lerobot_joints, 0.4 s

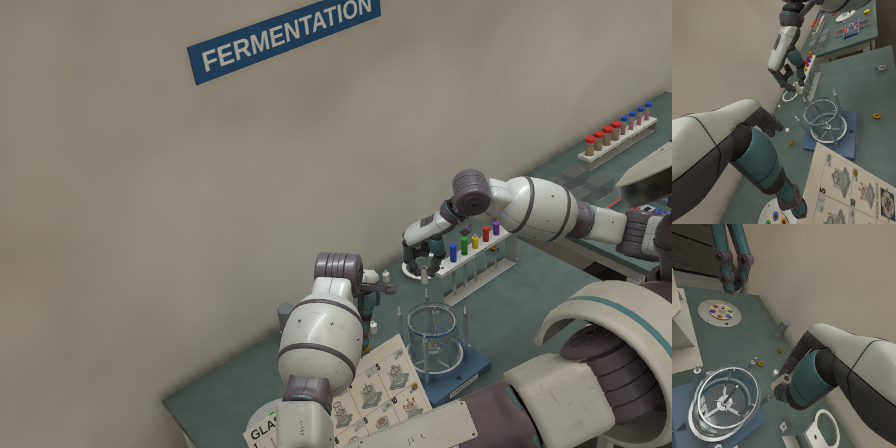R joints 61 32 -47 108 49 -79 16, 694 -38 281, 1 0 -100, 79 61 1, 3, tips 22 41 153, 24 74 154, 9 55 78. L joints 68 62 -53 119 76 -65 2, 609 211 328, 1 1 -100, -67 74 0, 119, tips 21 14 152, 30 -130 154, 6 -130 154. Torso joints 543. Base. Camera -360 892 1378, 70 -46 -55, -61 -79 -12
{"right_j1.pos": 61.1, "right_j2.pos": 32.2, "right_j3.pos": -46.7, "right_j4.pos": 107.7, "right_j5.pos": 48.7, "right_j6.pos": -78.5, "right_j7.pos": 16.3, "right_grip.pos": 3, "right_thumb_x.pos": 21.9, "right_thumb_y.pos": 40.8, "right_thumb_z.pos": 152.7, "right_index_x.pos": 23.9, "right_index_y.pos": 73.8, "right_index_z.pos": 154.4, "right_middle_x.pos": 9.0, "right_middle_y.pos": 55.4, "right_middle_z.pos": 78.4, "left_j1.pos": 67.6, "left_j2.pos": 62.1, "left_j3.pos": -53.3, "left_j4.pos": 118.6, "left_j5.pos": 76.5, "left_j6.pos": -64.6, "left_j7.pos": 2.2, "left_grip.pos": 100, "left_thumb_x.pos": 21.5, "left_thumb_y.pos": 13.6, "left_thumb_z.pos": 151.9, "left_index_x.pos": 29.9, "left_index_y.pos": -129.6, "left_index_z.pos": 153.6, "left_middle_x.pos": 5.8, "left_middle_y.pos": -130.1, "left_middle_z.pos": 154.5, "t1.pos": 542.8, "forward.pos": 0.0, "left.pos": 0.0, "turn_left.pos": 0.0}

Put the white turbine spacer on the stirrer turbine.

{"right_j1.pos": 59.9, "right_j2.pos": 32.3, "right_j3.pos": -48.0, "right_j4.pos": 112.2, "right_j5.pos": 54.2, "right_j6.pos": -78.0, "right_j7.pos": 9.6, "right_grip.pos": 0, "right_thumb_x.pos": 22.8, "right_thumb_y.pos": 50.4, "right_thumb_z.pos": 150.5, "right_index_x.pos": 25.5, "right_index_y.pos": 64.0, "right_index_z.pos": 151.4, "right_middle_x.pos": 9.0, "right_middle_y.pos": 54.6, "right_middle_z.pos": 79.0, "left_j1.pos": 67.6, "left_j2.pos": 62.1, "left_j3.pos": -53.3, "left_j4.pos": 118.6, "left_j5.pos": 76.4, "left_j6.pos": -64.7, "left_j7.pos": 2.3, "left_grip.pos": 100, "left_thumb_x.pos": 21.5, "left_thumb_y.pos": 13.6, "left_thumb_z.pos": 151.9, "left_index_x.pos": 29.9, "left_index_y.pos": -129.6, "left_index_z.pos": 153.6, "left_middle_x.pos": 5.8, "left_middle_y.pos": -130.1, "left_middle_z.pos": 154.5, "t1.pos": 542.7, "forward.pos": 0.0, "left.pos": 0.0, "turn_left.pos": 0.0}
